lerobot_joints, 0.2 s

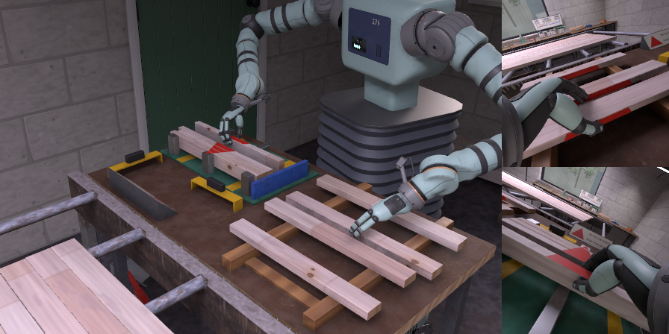R joints 49 63 -79 114 6 -34 115, 456 -140 65, 13 44 -89, 95 20 23, 15, tips 13 24 104, 17 52 105, 4 52 105. L joints -17 62 -2 106 79 -29 36, 388 410 55, 20 -51 -84, -95 -29 -5, 50, tips 13 -8 104, 18 -71 105, 4 -71 105. Torso joints 283. Base. Camera 1069 1177 705, -41 -80 -45, -89 45 1
{"right_j1.pos": 49.2, "right_j2.pos": 63.5, "right_j3.pos": -79.4, "right_j4.pos": 113.6, "right_j5.pos": 6.3, "right_j6.pos": -34.2, "right_j7.pos": 115.2, "right_grip.pos": 19, "right_thumb_x.pos": 12.7, "right_thumb_y.pos": 24.2, "right_thumb_z.pos": 104.0, "right_index_x.pos": 16.8, "right_index_y.pos": 51.7, "right_index_z.pos": 104.9, "right_middle_x.pos": 4.0, "right_middle_y.pos": 51.7, "right_middle_z.pos": 104.8, "left_j1.pos": -17.0, "left_j2.pos": 62.2, "left_j3.pos": -2.1, "left_j4.pos": 105.8, "left_j5.pos": 78.7, "left_j6.pos": -29.0, "left_j7.pos": 36.1, "left_grip.pos": 63, "left_thumb_x.pos": 12.7, "left_thumb_y.pos": -7.7, "left_thumb_z.pos": 104.3, "left_index_x.pos": 17.7, "left_index_y.pos": -70.5, "left_index_z.pos": 105.4, "left_middle_x.pos": 3.5, "left_middle_y.pos": -70.9, "left_middle_z.pos": 105.2, "t1.pos": 282.7, "forward.pos": 0.0, "left.pos": 0.0, "turn_left.pos": 0.0}

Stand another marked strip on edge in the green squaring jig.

{"right_j1.pos": 48.2, "right_j2.pos": 61.9, "right_j3.pos": -79.0, "right_j4.pos": 112.5, "right_j5.pos": 4.9, "right_j6.pos": -34.2, "right_j7.pos": 115.1, "right_grip.pos": 0, "right_thumb_x.pos": 16.0, "right_thumb_y.pos": 46.8, "right_thumb_z.pos": 95.2, "right_index_x.pos": 16.9, "right_index_y.pos": 38.7, "right_index_z.pos": 100.6, "right_middle_x.pos": 3.9, "right_middle_y.pos": 45.4, "right_middle_z.pos": 102.1, "left_j1.pos": -16.4, "left_j2.pos": 61.5, "left_j3.pos": -3.0, "left_j4.pos": 104.9, "left_j5.pos": 78.5, "left_j6.pos": -28.5, "left_j7.pos": 35.1, "left_grip.pos": 62, "left_thumb_x.pos": 12.6, "left_thumb_y.pos": -7.4, "left_thumb_z.pos": 104.3, "left_index_x.pos": 17.5, "left_index_y.pos": -70.8, "left_index_z.pos": 105.4, "left_middle_x.pos": 3.5, "left_middle_y.pos": -71.6, "left_middle_z.pos": 105.2, "t1.pos": 282.7, "forward.pos": 0.0, "left.pos": 0.1, "turn_left.pos": 0.0}
